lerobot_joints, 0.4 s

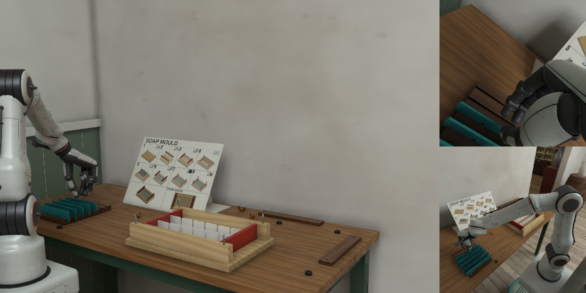R joints -40 6 115 -52 43 58, 539 309 82, 0 0 -100, 100 -1 0, 12, tips 21 50 176, 34 83 178, 9 84 178, -14 57 94, -30 55 85. Torso joints 400. Base. Camera -674 -1200 558, 81 56 -16, 56 -83 -2
{"j1.pos": -39.9, "j2.pos": 5.9, "j3.pos": 114.6, "j4.pos": -51.9, "j5.pos": 42.6, "j6.pos": 57.7, "grip.pos": 9, "thumb_x.pos": 21.3, "thumb_y.pos": 50.2, "thumb_z.pos": 176.2, "index_x.pos": 33.6, "index_y.pos": 83.3, "index_z.pos": 178.0, "middle_x.pos": 8.8, "middle_y.pos": 83.6, "middle_z.pos": 177.7, "ring_x.pos": -13.9, "ring_y.pos": 56.8, "ring_z.pos": 93.8, "little_x.pos": -30.5, "little_y.pos": 55.1, "little_z.pos": 84.5, "t1.pos": 400.2, "forward.pos": 0.0, "left.pos": 0.0, "turn_left.pos": 0.0}

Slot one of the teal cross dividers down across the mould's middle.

{"j1.pos": -39.8, "j2.pos": 6.3, "j3.pos": 115.0, "j4.pos": -52.3, "j5.pos": 41.9, "j6.pos": 58.7, "grip.pos": 9, "thumb_x.pos": 21.1, "thumb_y.pos": 50.0, "thumb_z.pos": 176.3, "index_x.pos": 33.7, "index_y.pos": 82.8, "index_z.pos": 178.1, "middle_x.pos": 8.8, "middle_y.pos": 83.1, "middle_z.pos": 177.8, "ring_x.pos": -13.9, "ring_y.pos": 56.8, "ring_z.pos": 93.9, "little_x.pos": -30.2, "little_y.pos": 55.2, "little_z.pos": 84.6, "t1.pos": 400.2, "forward.pos": 0.0, "left.pos": 0.1, "turn_left.pos": 0.0}
